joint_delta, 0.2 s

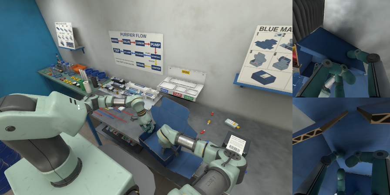R joints 71 23 -96 110 -158 88 122, 482 -21 19, 34 16 -93, -56 82 -7, 10, tips 0 -2 147, 16 9 109, -16 9 109. L joints 70 38 -82 102 -122 85 86, 481 106 65, 0 -34 -94, 65 72 -26, 21, tips 0 26 142, -18 10 95, 8 -5 136. Torso joints 395. Base. Camera 22 -254 784, 63 50 -59, 57 -82 -8

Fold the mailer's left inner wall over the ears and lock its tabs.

R486499497483505492499509t500487506i500500500m500500500 L482491493479500485483501t500491498i500501500m509514488 T499 B500500500
